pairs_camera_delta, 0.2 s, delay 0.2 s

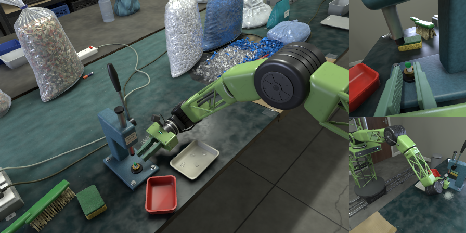R -122 145 922, -68 64 -35, -69 -41 59, 21. Base. Camera 753, -10 -76 -65

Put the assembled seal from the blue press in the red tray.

position x=-21 y=+17 z=-13 grip=-1 | base forward=+0 left=+0 turn_left=+0.0
